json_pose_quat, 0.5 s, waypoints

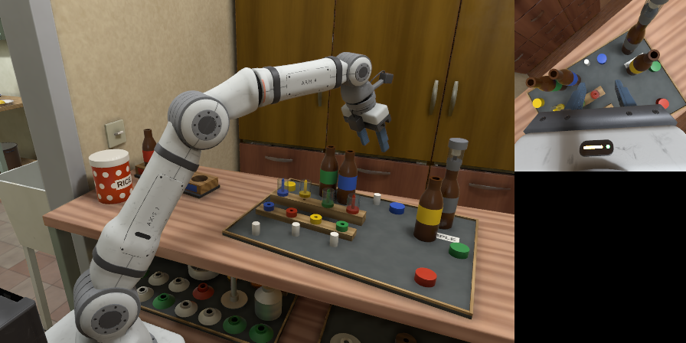R 604 -428 1374, 42 -28 -87, -57 -82 -1, 54. Base. Camera -335 -500 1662, 85 37 -38, 39 -92 -1
{"arm": {"position": [0.604, -0.428, 1.374], "rotation": [0.072, 0.922, -0.288, 0.248], "gripper": 0.054}, "base": [0.000, 0.000, 0.000]}

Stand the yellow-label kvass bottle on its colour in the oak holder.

{"arm": {"position": [0.589, -0.570, 1.358], "rotation": [0.105, 0.883, -0.383, 0.252]}}
